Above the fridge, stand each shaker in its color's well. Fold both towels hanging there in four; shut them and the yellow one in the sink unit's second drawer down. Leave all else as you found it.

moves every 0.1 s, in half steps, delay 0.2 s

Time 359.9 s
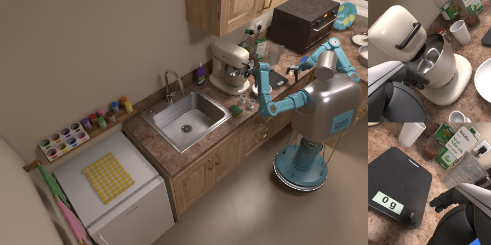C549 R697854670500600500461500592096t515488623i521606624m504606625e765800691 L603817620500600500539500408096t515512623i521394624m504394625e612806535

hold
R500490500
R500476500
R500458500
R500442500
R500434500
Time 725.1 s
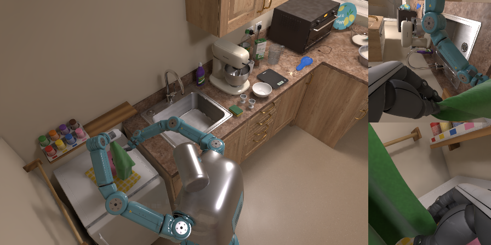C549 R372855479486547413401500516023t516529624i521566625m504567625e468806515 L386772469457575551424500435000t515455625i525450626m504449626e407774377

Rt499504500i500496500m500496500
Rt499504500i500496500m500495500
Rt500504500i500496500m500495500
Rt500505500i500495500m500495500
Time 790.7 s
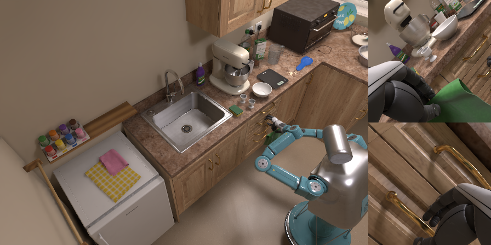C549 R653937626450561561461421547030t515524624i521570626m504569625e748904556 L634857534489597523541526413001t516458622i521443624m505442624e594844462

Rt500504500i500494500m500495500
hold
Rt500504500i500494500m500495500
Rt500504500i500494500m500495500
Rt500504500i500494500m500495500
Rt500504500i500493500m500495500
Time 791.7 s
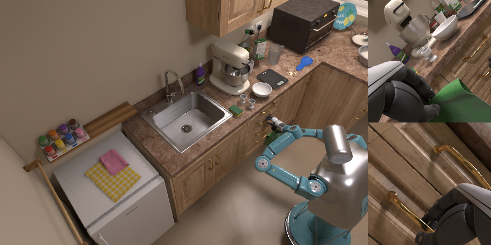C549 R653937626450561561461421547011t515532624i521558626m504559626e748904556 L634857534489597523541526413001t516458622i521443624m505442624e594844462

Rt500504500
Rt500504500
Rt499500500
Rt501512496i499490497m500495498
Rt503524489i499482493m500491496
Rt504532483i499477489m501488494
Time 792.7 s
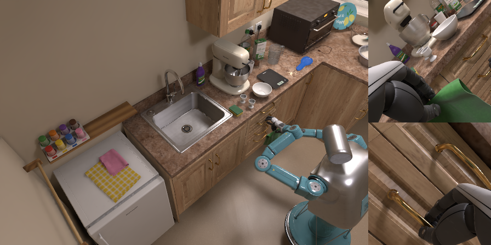C549 R653938627450562561461421548000t516543622i519556625m505556624e748904556 L634857534489597523541526413001t516458622i521443624m505442624e594844462

R502490497
hold
hold
R505490492t503527486i498480491
R513490484
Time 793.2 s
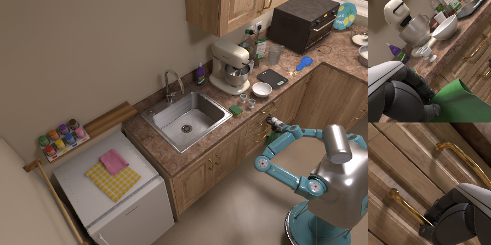C549 R653938627450562561461421548000t516543622i521555624m505555624e748904556 L634857534489597523541526413001t516458622i521443624m505442624e594844462

R521490471
R532490458
R537488450
R539488451
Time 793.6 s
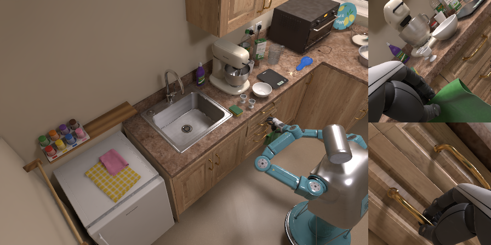C549 R655938624451562561461421548000t517544622i524556625m505555624e751905555 L634857534489597523541526413001t516458622i521443624m505442624e594844462

R537488455
R537488455
R535488453
R535488453
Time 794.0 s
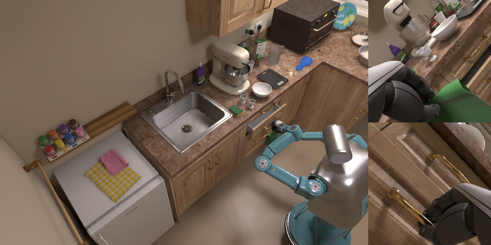C549 R663939614451562561461421548000t516544622i524553624m505552623e762906553 L634857534489597523541526413001t516458622i521443624m505442624e594844462

R535488453
R536488452
R536488452
R535488453
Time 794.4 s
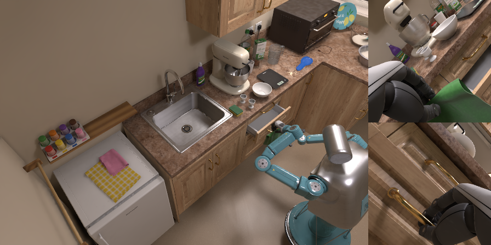C549 R671939605451562561461421548000t516544622i524553624m505552623e771906550 L634857534489597523541526413001t516458622i521443624m505442624e594844462

R535488453
R535488453
R536488452503498502500
R536490452 L501498498
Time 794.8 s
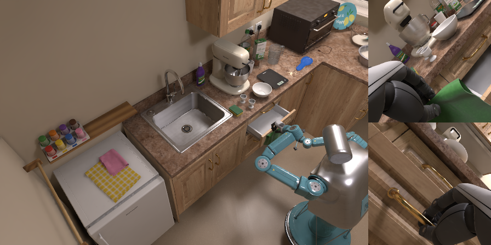C549 R678939596451562561461421548000t516544622i524553624m505552623e780905547 L634857534489597523541526413001t516458622i521443624m505442624e594844462

R536490452
R535490453
R534490455
R530490460
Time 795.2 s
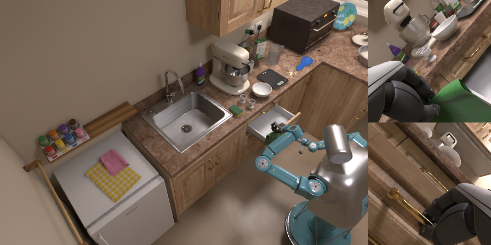C549 R686939587450561561461421547000t516544622i524553624m505552623e787903544 L635857534489597523541526413001t516458622i521443624m505442624e594844462

R524490466502498501500
R518492476
R510492485
hold
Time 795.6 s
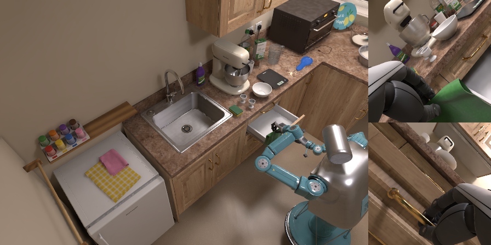C549 R692939579450561561461421547000t516544622i524553624m505552622e793901542 L635857534489597523541526413001t516458622i521443624m505442624e594844462

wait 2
R502490494
R504490491
R508490488
R509492487
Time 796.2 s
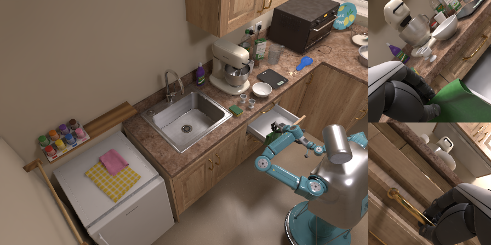C549 R693939578450561561461421547000t516544622i524553624m505552622e794901541 L635857534489597523541526413001t516458622i521443624m505442624e594844462

R509492487
R509492487
R508492488
R508492488
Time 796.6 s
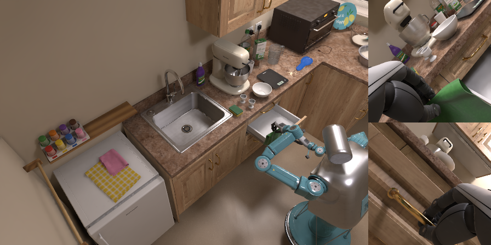C549 R694939577449561561461421547000t516544622i524553624m505552622e795900541 L635857534489597523541526413001t516458622i521443624m505442624e594844462

R509492487
R509492487
R509492487
R508492488
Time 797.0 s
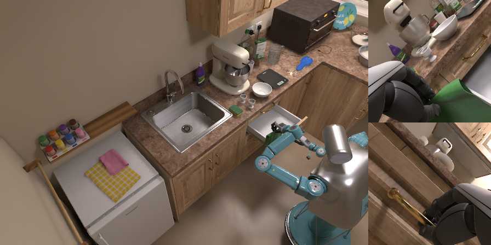C549 R696939575449561561461421547000t516544622i524553624m505552622e796899540 L635857534489597523541526413001t516458622i521443624m505442624e594844462

R508492488
R508492488
R509492487
R509492487
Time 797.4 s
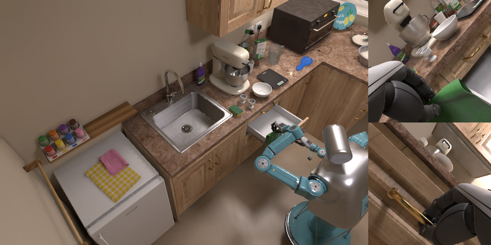C549 R697939573449561561461421547000t516544622i524553624m505552622e797899539 L635857534489597523541526413001t516458622i521443624m505442624e594844462

R509492487t503527486i496482491
R508492488
R508492488502500501500
R509492489i500480491
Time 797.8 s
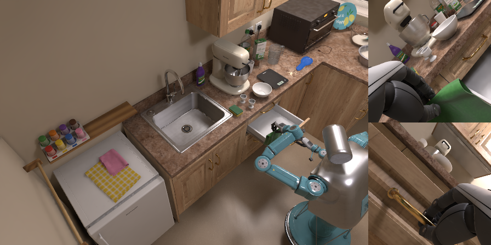C549 R699939571449561561461421547000t516544622i522553624m505552622e798898539 L635857534489597523541526413001t516458622i521443624m505442624e594844462

R510492488
R510490488
R509492489
R509492489
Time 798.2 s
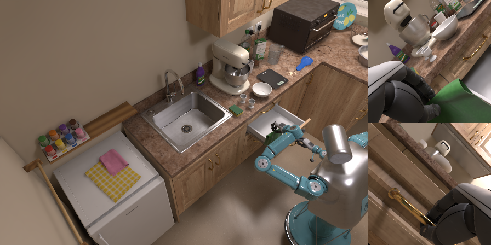C549 R700939569449561561461420547000t515545622i520553625m505552622e799898538 L635857534489597523541526413001t516458622i521443624m505442624e594844462

R509492489
R510492488
R510492488
R510492488
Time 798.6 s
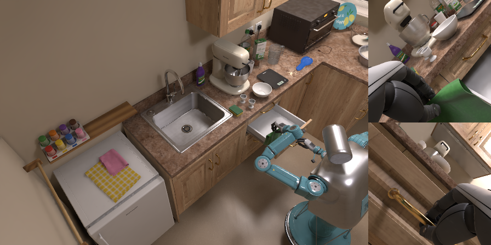C549 R702939567449561561462420547000t515545622i521553625m505552622e800897538 L635857534489597523541526413001t516458622i521443624m505442624e594844462

R509492489
R509492489
R509492489
R510492488
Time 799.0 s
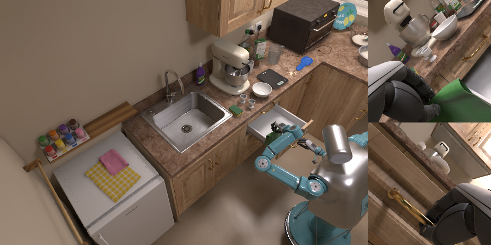C549 R704939565449561561462420547000t515545622i521553625m505552622e801896537 L635857534489597523541526413001t516458622i521443624m505442624e594844462

R510492488
R509492489
R509492489
R509494489
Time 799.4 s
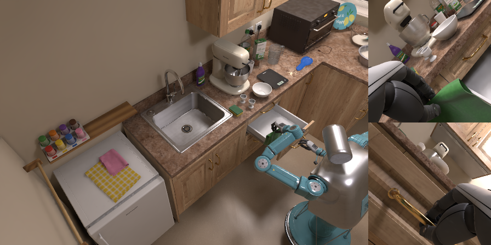C549 R705939563449561561462420547000t515545622i521553625m505552622e802896536 L635857534489597523541526413001t516458622i521443624m505442624e594844462

R510494488
R510492488
R509492489
R509494489e501492506
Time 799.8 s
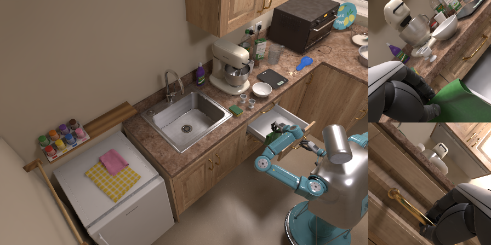C549 R707939561449560561462420547000t515545622i521553625m505552622e803895536 L635857534489597523541526413001t516458622i521443624m505442624e594844462

R509494489
R510494488
R510494488
R510494488
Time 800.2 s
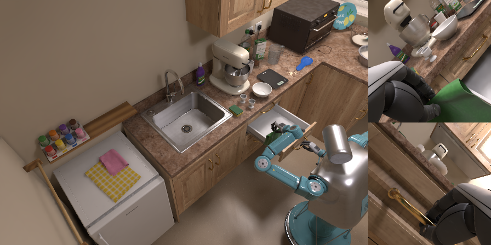C549 R708939559449560561462420547000t515545622i521553625m505552622e804894536 L635857534489597523541526413001t516458622i521443624m505442624e594844462

R509494489
R509494489
R510494488
R510494488
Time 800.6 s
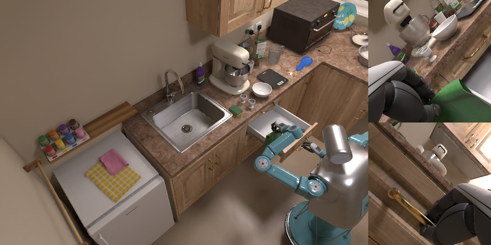C549 R710939557449560561462420547000t515545622i521553625m505552622e804894536 L635857534489597523541526413001t516458622i521443624m505442624e594844462

R510494488
R509494489
R509494489
R510494488t503527486m499495498
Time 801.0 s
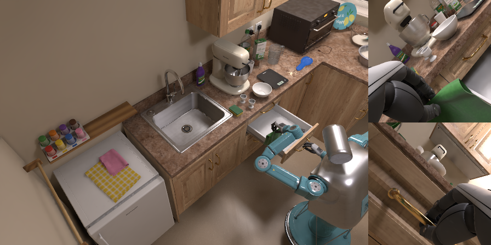C549 R712939555449560561462420547000t515545622i521553625m505552622e805893535 L635857534489597523541526413001t516458622i521443624m505442624e594844462

R510494488
R510494488
R509494489
R510494488
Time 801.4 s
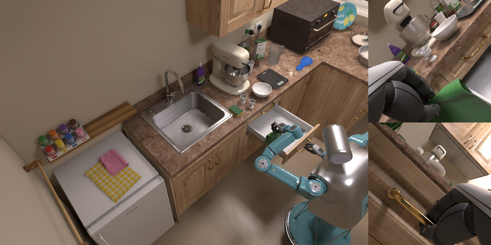C549 R713939553449560561462420547000t515545622i521553625m504551623e806893535 L635857534489597523541526413001t516458622i521443624m505442624e594844462

R510494488
R510494488
R509494489
R509494489
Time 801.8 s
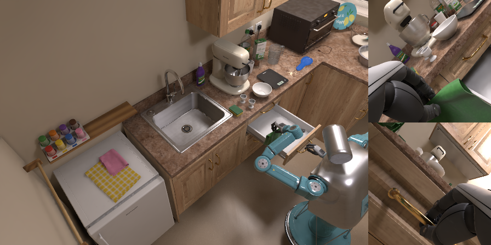C549 R715939551449560561462420547000t515545622i521553625m504551623e807892534 L635857534489597523541526413001t516458622i521443624m505442624e594844462

R510494488
R512494489
R512494489
R509496489
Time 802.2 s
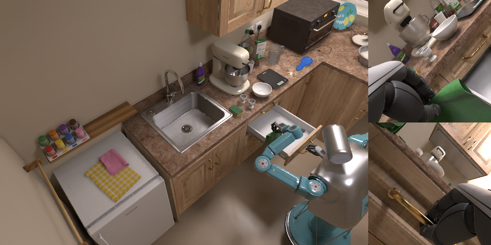C549 R716939549449560561462420547000t515545622i521553625m504551623e807892533 L635857534489597523541526413001t516458622i521443624m505442624e594844462

R508496491t502527486i498480490m501496498
hold
hold
R502494497i497482491m500495498
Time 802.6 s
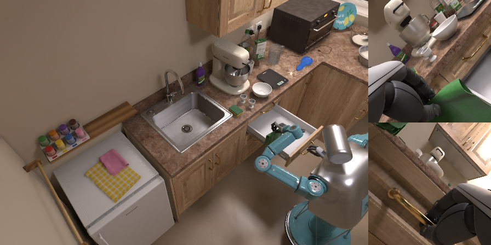C549 R718939548449560562462420547000t515545622i521553625m504551623e808891533 L635857534489597523541526413001t516458622i521443624m505442624e594844462

hold
R500500500500500500500
Ri498480490
Rt500526486m501494497
hold
